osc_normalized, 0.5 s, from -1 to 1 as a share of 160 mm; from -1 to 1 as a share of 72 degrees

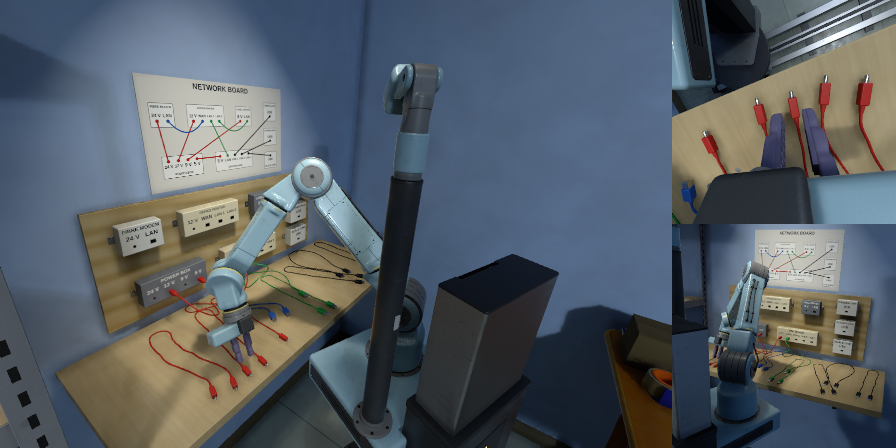R 210 375 908, -41 -9 -91, -21 98 -1, 19. Base. Camera -395 556 1496, 76 -54 -36, -56 -83 6

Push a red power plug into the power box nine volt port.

[-0.008, 0.004, -0.029, -0.002, 0.001, 0.005, 0.48, 0.000, 0.000, 0.000]
